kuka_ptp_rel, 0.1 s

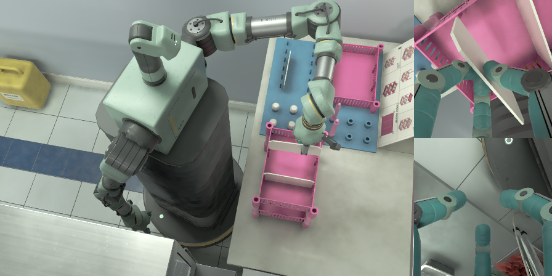R joints -26 11 -9 38 -141 18 118, -71 -290 479, -3 7 -100, 89 46 0, 40, tips 0 -28 147, 24 14 147, -24 14 147. L joints 101 31 -93 108 -111 103 -31, 459 93 1160, 0 -8 -100, 24 -97 8, 1, tips 0 9 146, 7 -6 145, -6 -5 146. Torso joints 502. Base. Camera 525 -447 2428, -25 31 -92, 88 47 -8

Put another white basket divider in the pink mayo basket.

R: GRIP(40.1)
L: PTP_REL {A1 0.06, A2 -0.33, A3 -0.48, A4 0.12, A5 -0.52, A6 0.10, A7 0.33}
L: GRIP(0.0)
